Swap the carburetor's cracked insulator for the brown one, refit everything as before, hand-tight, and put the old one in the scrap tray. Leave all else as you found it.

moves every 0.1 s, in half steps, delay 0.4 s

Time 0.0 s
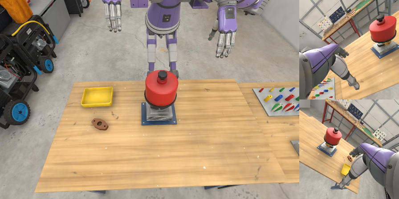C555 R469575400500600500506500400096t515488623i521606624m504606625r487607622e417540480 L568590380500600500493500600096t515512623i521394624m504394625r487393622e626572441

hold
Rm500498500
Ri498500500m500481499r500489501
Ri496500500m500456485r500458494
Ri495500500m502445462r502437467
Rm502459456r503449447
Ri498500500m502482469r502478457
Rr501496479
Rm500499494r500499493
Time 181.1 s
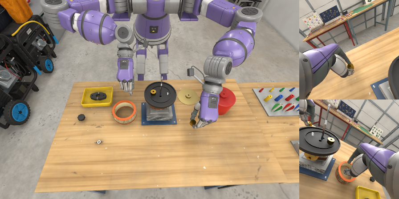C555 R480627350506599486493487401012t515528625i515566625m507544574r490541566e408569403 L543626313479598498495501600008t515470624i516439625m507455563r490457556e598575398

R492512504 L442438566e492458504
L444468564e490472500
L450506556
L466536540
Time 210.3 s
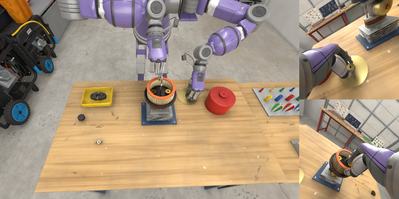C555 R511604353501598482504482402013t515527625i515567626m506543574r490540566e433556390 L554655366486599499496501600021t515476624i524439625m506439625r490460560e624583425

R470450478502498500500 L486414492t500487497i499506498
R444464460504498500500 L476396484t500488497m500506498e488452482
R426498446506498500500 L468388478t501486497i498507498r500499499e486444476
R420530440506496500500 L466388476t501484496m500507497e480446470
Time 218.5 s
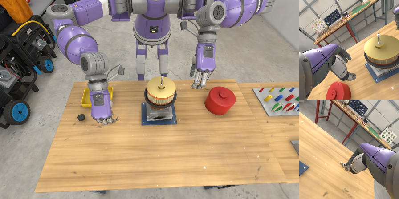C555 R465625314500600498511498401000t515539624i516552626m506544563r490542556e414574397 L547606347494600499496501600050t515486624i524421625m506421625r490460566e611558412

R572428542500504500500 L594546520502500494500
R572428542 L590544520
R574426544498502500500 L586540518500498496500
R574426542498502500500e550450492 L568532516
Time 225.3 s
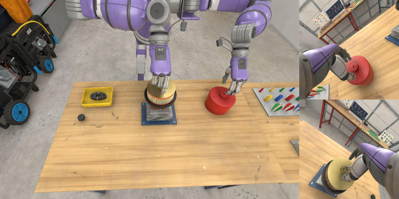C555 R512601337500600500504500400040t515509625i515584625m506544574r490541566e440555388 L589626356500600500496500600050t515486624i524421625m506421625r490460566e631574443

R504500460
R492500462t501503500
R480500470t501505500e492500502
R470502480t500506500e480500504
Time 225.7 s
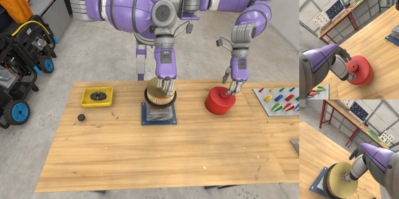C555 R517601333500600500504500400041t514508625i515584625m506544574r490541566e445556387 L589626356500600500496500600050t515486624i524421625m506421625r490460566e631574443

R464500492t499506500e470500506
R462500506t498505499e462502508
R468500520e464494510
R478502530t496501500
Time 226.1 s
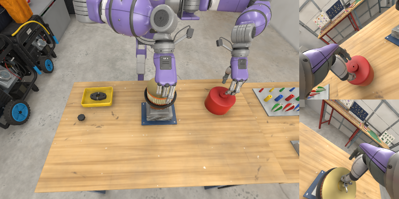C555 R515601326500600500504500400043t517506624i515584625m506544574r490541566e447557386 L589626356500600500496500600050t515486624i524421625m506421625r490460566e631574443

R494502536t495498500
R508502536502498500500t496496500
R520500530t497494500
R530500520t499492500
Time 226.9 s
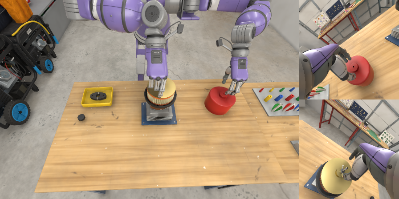C555 R510601334500600500504500400035t511514624i515584625m506544574r490541566e439556389 L589626356500600500496500600050t515486624i524421625m506421625r490460566e631574443

R506500464t507502500
R492500464t506505500
R480502472t504507500
R470502480t501508500e482498504
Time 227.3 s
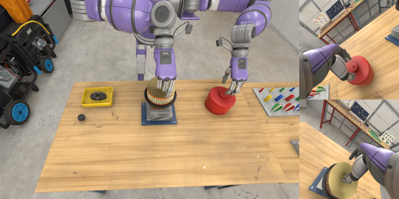C555 R517601332500600501504501400045t511504624i515584625m506544574r490541566e445556387 L589626356500600500496500600050t515486624i524421625m506421625r490460566e631574443

R464500492t499509500
R462500506
R468500520t496506500
R476500530t495502500
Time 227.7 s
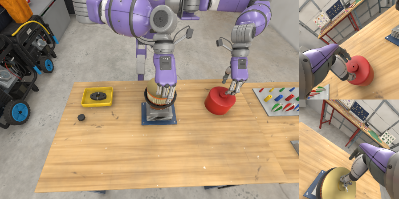C555 R515601326500600501505501400045t519504624i515584625m506544574r490541566e447557386 L589626356500600500496500600050t515486624i524421625m506421625r490460566e631574443

R492500534t494499500
R506502536t493496500
R520502530t495494500
R530502522t497492500
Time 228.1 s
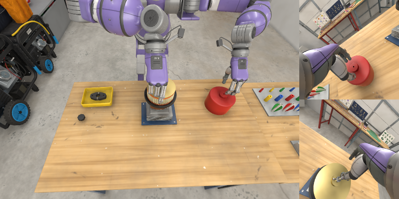C555 R509601328500600500504500400034t520515624i515584625m506544574r490541566e441557388 L589626356500600500496500600050t515486624i524421625m506421625r490460566e631574443

R536500506t500492500
R536500494t502493500
R532500480t504495500e534496494
R522500472t506497501
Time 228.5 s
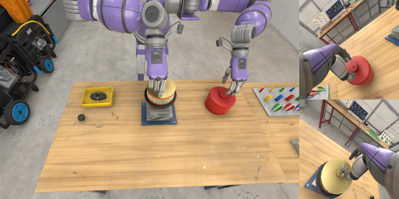C555 R510601334500600500504500400034t512515624i515584625m506544574r490541566e439556388 L589626356500600500496500600050t515486624i524421625m506421625r490460566e631574443

R508498464t507500501
R494500464t507504501
R480500470t505507501
R470502480t503509500
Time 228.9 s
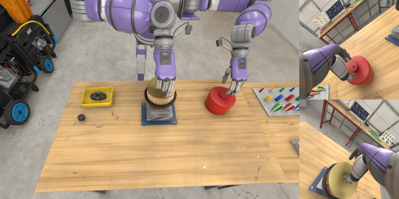C555 R517601332500600501504501400044t510505623i515584625m506544574r490541566e445556387 L589626356500600500496500600050t515486624i524421625m506421625r490460566e631574443

R464502492t500510500
R462502506t498509500
R468500520t496506500
R476500530t494502500
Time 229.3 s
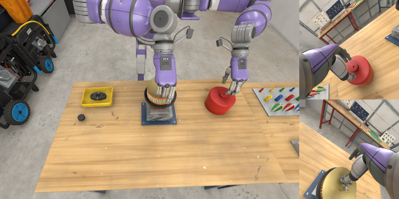C555 R515601326500600501505501400046t519503624i515584625m506544574r490541566e447557386 L589626356500600500496500600050t515486624i524421625m506421625r490460566e631574443

R492502534e478488510
R504502536t493496500e490490506
R518502530t494493500e506494500
R530502522t497491500e520494496
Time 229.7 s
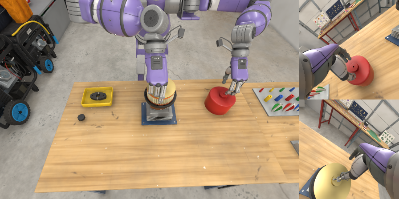C555 R509601328500600500504500400034t521515624i515584625m506544574r490541566e441557387 L589626356500600500496500600050t515486624i524421625m506421625r490460566e631574443

R536502508t500490500e528496494
R538502496t502491500
R532502482t504494500
R524500472t506498500
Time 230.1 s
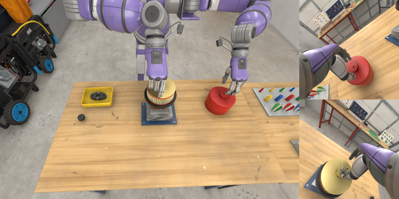C555 R510601334500600500504500400033t512516624i515584625m506544574r490541566e439556389 L589626356500600500496500600050t515486624i524421625m506421625r490460566e631574443

R508500466t507501501
R494500466t506504501
R480500472t504506501
R470500480t502509501
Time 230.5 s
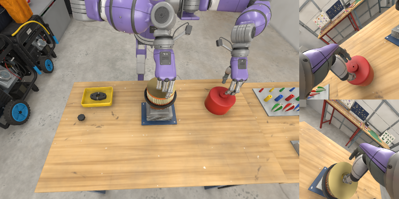C555 R516601333500600500505500400044t510505624i515584625m506544574r490541566e445556387 L589626356500600500496500600050t515486624i524421625m506421625r490460566e631574443

R464502492t500509500
R462502506t499509500
R468502520t497506500
R476502530e466490512
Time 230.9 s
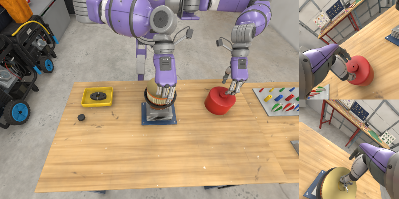C555 R515601326500600501505501400046t519503624i515584625m506544574r490541566e447557386 L589626356500600500496500600050t515486624i524421625m506421625r490460566e631574443

R492502534t495499500
R506502536t495496500
R520502530t495492500
R528502522t497489500
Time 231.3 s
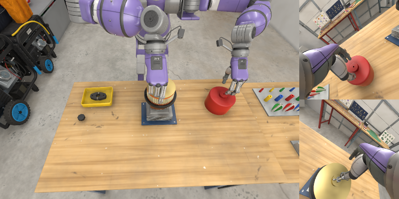C555 R509601328500600500504500400035t522514624i515584625m506544574r490541566e441558387 L589626356500600500496500600050t515486624i524421625m506421625r490460566e631574443

R524502512t500488500
Rt503491500
R504500502t504494500
Rt505496500
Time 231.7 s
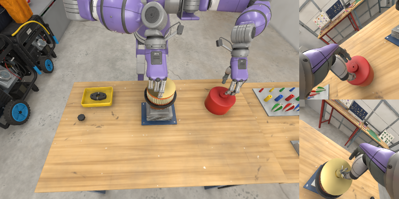C555 R510601334500600500504500400033t513516624i515584625m506544574r490541566e439556389 L589626356500600500496500600050t515486624i524421625m506421625r490460566e631574443

Rt505498500
R510500498t505500500
R520500492
R522500486t504503500
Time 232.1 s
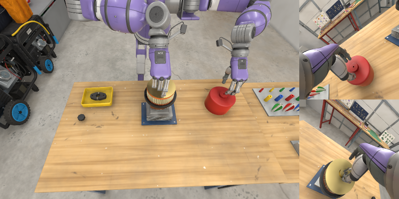C555 R512602334500600500504500400042t512507624i515584625m506544574r490541566e441556388 L589626356500600500496500600050t515486624i524421625m506421625r490460566e631574443

R518500482t503503501
R512500480t503505501
R506500478t503506501
R498500476t503507500
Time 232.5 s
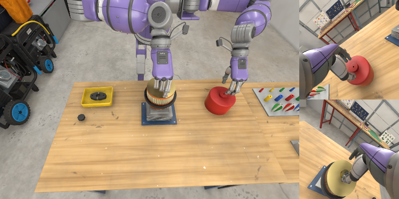C555 R515602334500600500505500400044t515505624i515584625m506544574r490541566e442556388 L589626356500600500496500600050t515486624i524421625m506421625r490460566e631574443

R490500476t503508500
R488500482t502509500
R486500486t501511500 L500504498
R486500490t500513500 L500520488502500500500
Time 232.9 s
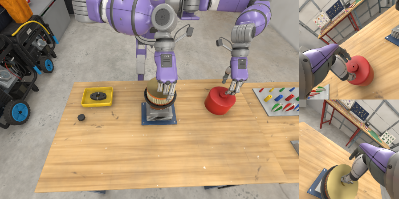C555 R517601330500600501505501400045t516504624i515584625m506544574r490541566e446557387 L589626356500600500496500600050t515486624i524421625m506421625r490460566e631574443

R484502490t499514500 L502538480
R484502490t498514500 L502544482
R482500492t497515500 L500540490
Rt495516500 L498524496
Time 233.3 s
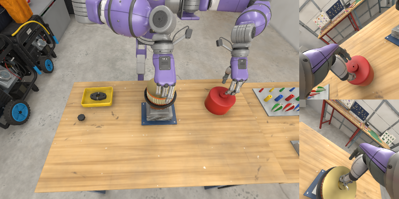C555 R515601327500600501505501400046t521503624i515584625m506544574r490541566e446557386 L589627356500600500496500600050t515486624i524421625m506421625r490460566e631574443

Rt493516500
Rt491516499
Rt490517499 L500500500
Rt489516499
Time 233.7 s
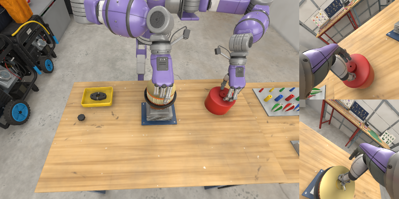C555 R514601327500600501504501400044t526505624i515584625m506544574r490541566e445558386 L590635353500600501496499600050t515486624i524421625m506421625r490460566e630575440

Rt489515499 Lt500499500m500501500
R494500492t489514499 Lt500495500i500505500m500505500
R500500490498500500500t488514499
R504500494t488514499e508492500 Lt500495500m500505500
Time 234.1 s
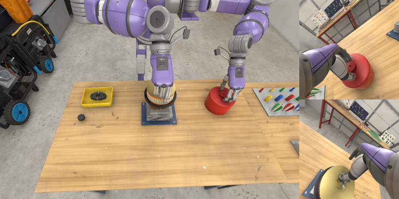C555 R514601327500600501504501400041t525508624i515584625m506544574r490541566e445558387 L590635353500600500496500600050t515486624i524421625m506421625r490460566e630575440

R508498506t489514498 Lt500496500i500504500m500505500
R504484510t490510498 Lt500496500i500504500m500505500
R500464508t492504499 Lt500496500i500504500m500505500
R496444502t494499500 Lt500496500i500504500m500505500
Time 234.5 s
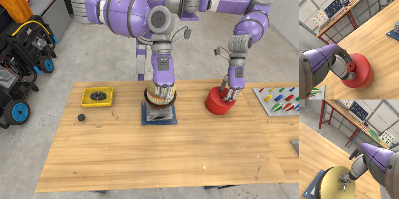C555 R514601327500600500504500400040t521509624i515584625m506544574r490541566e445558386 L590635353500600500496500600043t515482624i524425625m506425625r490460566e630575440

R500438500t502490501 Lt500502500i500504500m500502500
R502454500t505489501 Lt500499499i500499500
R500478500t505490501 Lt501490498i499502499m500504498r500500499
Lt501480496i499505499m500508497r500500497
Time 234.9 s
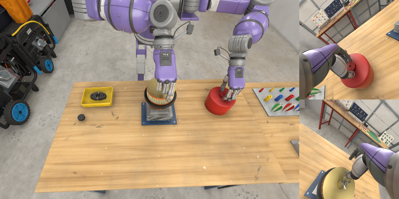C555 R516597328500600500504500400027t510522623i515584625m506544574r490541566e446555387 L589635353500600500496500600033t515478624i524430625m506431626r490460566e630575440

Lt501478495i499510498m500510496
Lr500500497
Li499511497m500511496r500500497
hold
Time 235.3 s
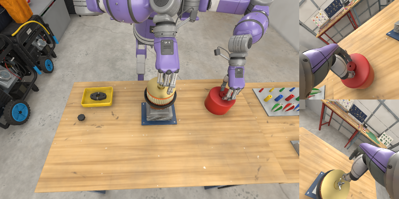C555 R516589328500600500504500400037t514512624i515584625m506544574r490541566e448551388 L590635353500600500496500600032t515478624i524430625m506432625r490460566e630575440

Lr500500497
Rt500502500i500499500 Lt501480494
R486496502t500506500i500494500 L500494500r500499497
R464486504 L500488500
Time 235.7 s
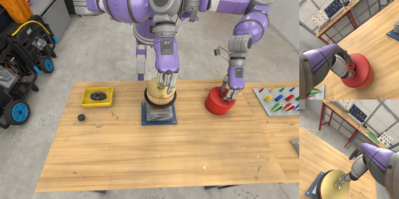C555 R516589328500600500504500400039t515509624i515584625m506544574r490541566e448551388 L590635353500600500496500600029t515475624i524431625m506433625r490459561e630575440

R434490504500502500500i500495500e442494516 L498474500
R410504506t500502500i500497500e420502522 L496460500r500499498
R400528506t501509499i501490499m500500498r500500498e412514524 L492440498
R402548506t500501500i500498500m500500499r500499500 L488424498
R408562506i500502500m500500501r500500501 L482412496
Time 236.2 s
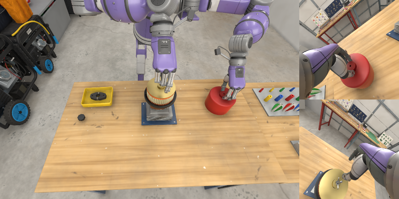C555 R513588328500600500504500400033t515514624i515579625m506544574r490541566e445551389 L590634353500600500496500600029t515475624i524431625m506433625r490459558e630575440

R408566506m500500501r500500501 L476402496e490466482
R410564506 L466400494e486460474
R406566506 L456396492e480454466
R408564506 L446402490e474454458
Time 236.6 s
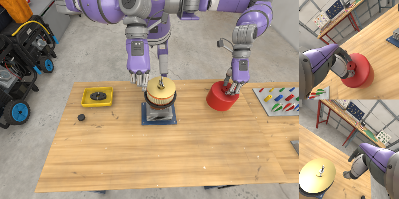C555 R494592329500600499503499400023t515520624i516572625m506544573r490540565e428554393 L588623353500600500496500600029t515475624i524431625m506433625r490458556e630573440

R408564506 L438408490e468452454
R406564504 L430412488e460454446
R408564504 L426418486e454462440
R410564506 L420422486e448456442
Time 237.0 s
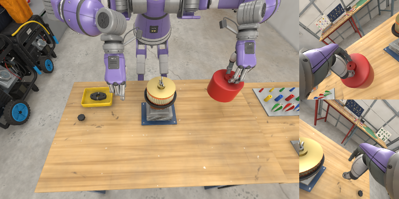C555 R475606331500600499503499400029t515516624i515577625m506544574r490540566e412562400 L582602352500600500496500600029t515475624i524431625m506433625r490458556e627565435

R410566506 L418424486e442458442
R406566506 L414424486e436462442
R406566506 L414426484e430460446
R410562506 L416428484e426454456
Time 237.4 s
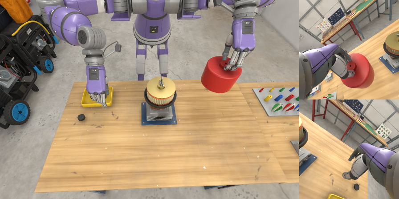C555 R458617332500600500503500400029t515516624i515577625m506544574r490540566e401570410 L570586350500600500496500600029t515475624i524431625m506433625r490458556e620556424

R414560506 L416428486e420448464
R426552504 L412432486e414450468
R446538502 L410440484e412454474
R466524502 L412460484
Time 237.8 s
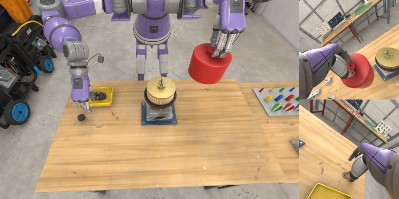C555 R437632333500600500503500400029t515516624i515577625m506544574r490540566e393576420 L551569346500600501496499600029t515475624i524431625m506433625r490458556e607547413

L416482484
R498500500 L428514486
L436542488
L454568492
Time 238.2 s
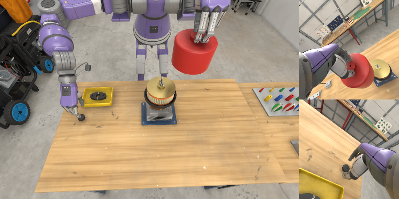C555 R422643334500600500503500400029t515516624i515577625m506544574r490540566e390579425 L533555343500600501496499600029t515475624i524431625m506433625r490458556e589537406

L470582496e502526484
L484590498
L494582498
L500568500500500500500
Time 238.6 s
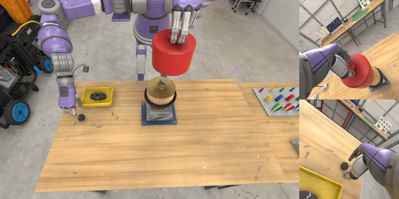C555 R420644334500600500503500400029t515516624i515577625m506544574r490540566e389579426 L517557341500600501496499600029t515475624i524431625m506433625r490458556e576536401

L500550500
L500534500
L500518500
L502510500
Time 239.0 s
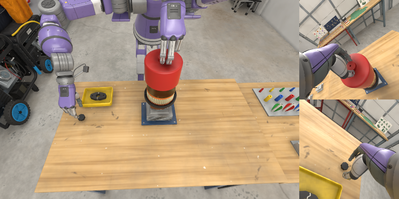C555 R420644334500600500503500400029t515516624i515577625m506544574r490540566e389579426 L512574340500600500496500600029t515475624i524431625m506433625r490458556e578542398

hold
L500500500
hold
hold
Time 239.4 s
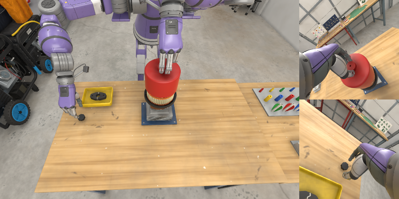C555 R420644334500600500503500400029t515516624i515577625m506544574r490540566e389579426 L512582340500600500496500600029t515475624i524431625m506433625r490458556e579546396

L500508500
L502522500
L502532500e506508498
L502532500
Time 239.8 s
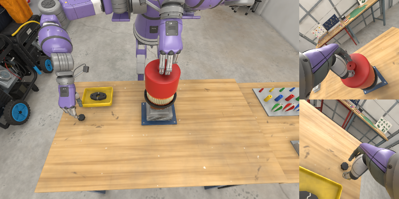C555 R420644334500600500503500400029t515516624i515577625m506544574r490540566e389579426 L513582340500600500496500600029t515475624i524431625m506433625r490458556e580547396

L500524500
L500518500
L500512500
L500510500
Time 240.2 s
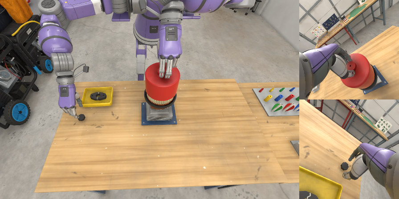C555 R420644334500600500503500400029t515516624i515577625m506544574r490540566e389579426 L513587340500600500496500600029t515475624i524431625m506433625r490458556e580548396

hold
L500502500
hold
hold
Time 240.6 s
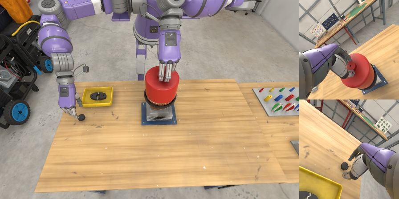C555 R420644334500600500503500400029t515516624i515577625m506544574r490540566e389579426 L513590340500600500496500600029t515475624i524431625m506433625r490458556e581550395

R500504498 L500502502
R500520488 L500512502
R500536478500498502500 L500522500
R500544482 L500524498
R500538490 L500518500
R500524498 L500510502
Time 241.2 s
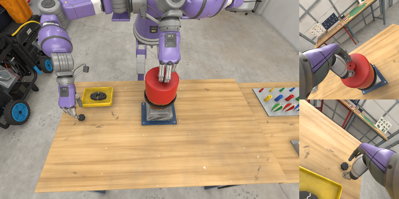C555 R420645334500600500503500400029t515516624i515577625m506544574r490540566e389579426 L513591340500600500496500600029t515475624i524431625m506433625r490458556e581550395

hold
hold
hold
Rt500506500i500496500 Lt500490498i499505499m500505499
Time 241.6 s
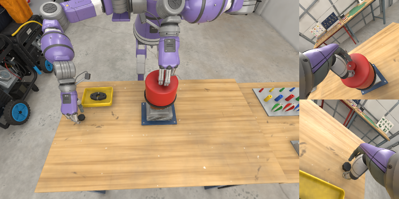C555 R420652331499600500504500400029t515516624i515577625m506544574r490540566e392582422 L513596340500600500496500600029t515475624i524431625m506433625r490458556e582552395

Lt500499500i500500501m500501500
Rt500506500i500496500 Lt500501500i500499500m500499500
Rt500504500i500496500 Lt500501500i500499500m500498500
Rt500504500 Lt500501500i500498500m500498500
Rt500504500i500497500 Lt500502500i500497500m500497500
